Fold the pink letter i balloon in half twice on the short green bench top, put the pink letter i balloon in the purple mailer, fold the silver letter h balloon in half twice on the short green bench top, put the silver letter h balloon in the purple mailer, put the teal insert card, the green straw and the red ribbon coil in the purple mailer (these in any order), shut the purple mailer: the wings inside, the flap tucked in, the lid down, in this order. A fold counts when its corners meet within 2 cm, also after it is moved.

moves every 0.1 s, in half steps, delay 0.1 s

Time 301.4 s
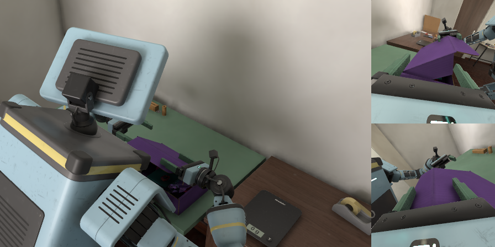C534 R500699488424500565561536571093e543721379 L474705537581518445444498417110e357706541

L550488589517492532500
L554492582517492532500
L560500563517492532500
L566512539517492532500
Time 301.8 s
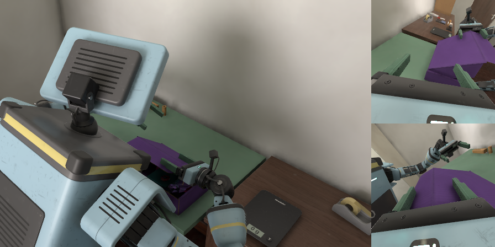C534 R500699488424500565561536571093e543721379 L486703555577543453450496414110e374697550

L572524513517492532500
L579532492517492532500
L585540475516492531500
L587542467516492531500
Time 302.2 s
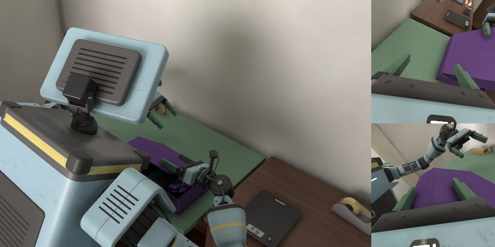C534 R500699488424500565561536571093e543721379 L500708555568563463455496411110e394690552

L586544464517494532500
L586542466518494530500
L584544465518492530500
L580544463517492529500
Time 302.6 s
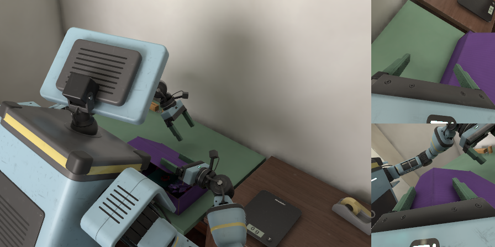C534 R500699488424500565561536571093e543721379 L519718548552582475460498408110e418684547

L570554457512494524500
L554564454508496515500
L530568450505498507500
L511558454
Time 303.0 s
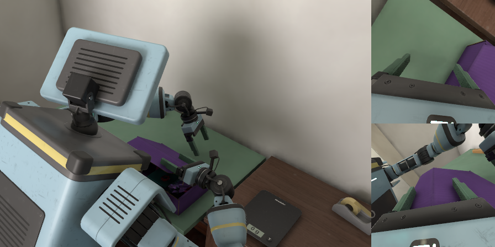C534 R500699488424500565561536571093e543721379 L533732537539591485464500407110e434685537

L497534467
L491510479
hold
hold
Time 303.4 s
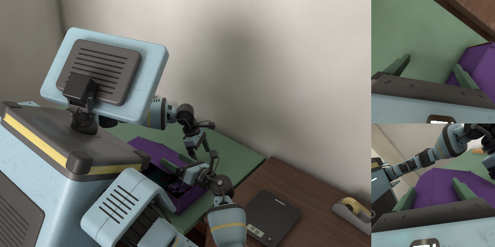C534 R500699488424500565561537571093e543721379 L532736532540591485465500406109e433688537

hold
hold
R500502500505500496497
R500506500510500489500
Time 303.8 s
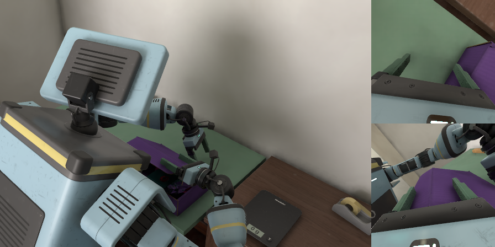C534 R500699488424500565561536571091e543721379 L532736532539591485464500407110e433688537

R500512500517500484497
R500516500524500481500
R500518500527500478497
R500520500527500478500
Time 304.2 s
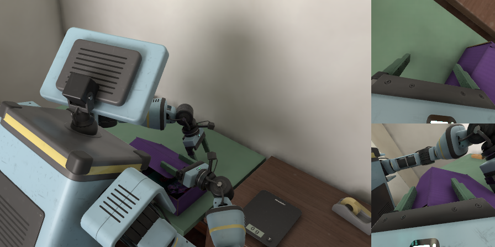C534 R499702488424500565564515575085e540724379 L532736532540591485464500407110e433688537

R499522502528500476497
R499522502528500476500
R500522500528502476497
R500524500528502476500
